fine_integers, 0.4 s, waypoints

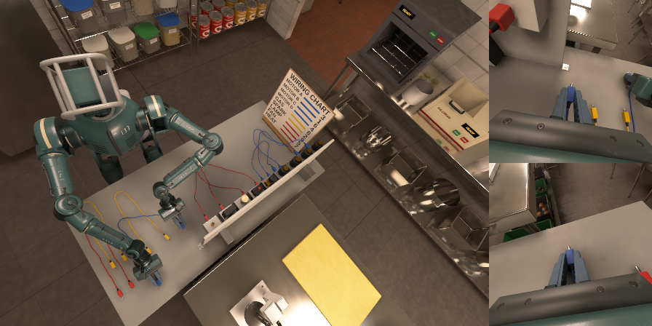R 742 -23 16, 72 13 -68, 17 -98 0, 14. L 558 153 99, 71 17 -69, 24 -97 0, 13. Base. Camera 755 149 1267, -30 32 -90, 40 90 19
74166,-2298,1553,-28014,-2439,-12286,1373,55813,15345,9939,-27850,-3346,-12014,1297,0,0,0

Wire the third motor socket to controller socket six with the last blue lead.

73766,-2298,2752,-28020,-2430,-12274,0,54507,15479,10942,-28022,-2872,-12086,0,-3,24,2
